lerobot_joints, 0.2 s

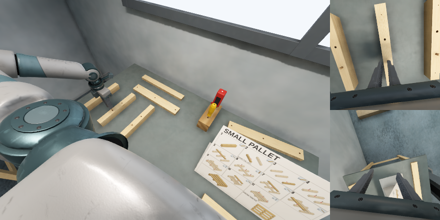R joints 109 89 -107 117 -89 91 -39, 423 -542 279, 0 0 -100, -91 40 0, 76. L joints 75 102 -109 113 79 -57 14, 294 630 87, 0 0 -100, 0 -100 0, 16. Torso joints 773. Base. Head 37 54. Camera 110 44 729, 47 36 -81, 61 -80 0
{"right_j1.pos": 109.0, "right_j2.pos": 89.5, "right_j3.pos": -107.5, "right_j4.pos": 116.8, "right_j5.pos": -89.3, "right_j6.pos": 91.0, "right_j7.pos": -38.8, "right_grip.pos": 60, "left_j1.pos": 74.5, "left_j2.pos": 101.6, "left_j3.pos": -109.1, "left_j4.pos": 112.5, "left_j5.pos": 78.6, "left_j6.pos": -57.3, "left_j7.pos": 13.9, "left_grip.pos": 13, "t1.pos": 772.9, "forward.pos": 0.0, "left.pos": 0.0, "turn_left.pos": 0.0, "pan.pos": 37.2, "tilt.pos": 53.8}

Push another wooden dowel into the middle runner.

{"right_j1.pos": 109.0, "right_j2.pos": 89.4, "right_j3.pos": -107.5, "right_j4.pos": 116.8, "right_j5.pos": -89.3, "right_j6.pos": 91.0, "right_j7.pos": -38.8, "right_grip.pos": 60, "left_j1.pos": 73.5, "left_j2.pos": 100.2, "left_j3.pos": -110.6, "left_j4.pos": 111.1, "left_j5.pos": 78.1, "left_j6.pos": -54.8, "left_j7.pos": 14.2, "left_grip.pos": 13, "t1.pos": 772.8, "forward.pos": 0.1, "left.pos": -0.1, "turn_left.pos": 0.0, "pan.pos": 37.2, "tilt.pos": 53.8}
